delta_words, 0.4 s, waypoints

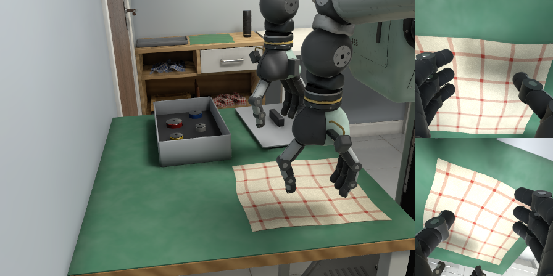R 137 325 837, 0 100 -2, 85 1 53, 69, tips 0 -44 145, 23 43 146, 0 43 147, -23 43 147. L 175 376 630, -1 100 1, -100 -1 -7, 69, tips 0 44 145, 23 -43 147, 0 -43 147, -23 -43 147. Base. Camera 449, -2 41 91, 100 4 0

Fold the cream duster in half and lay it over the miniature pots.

R right 26 down 49 near 13 tipaway 1 cw 28 open 1t500500500i500500500m500500500r500500500 L right 0 open 1t500500500i500500500m500500500r500500500 B500500500
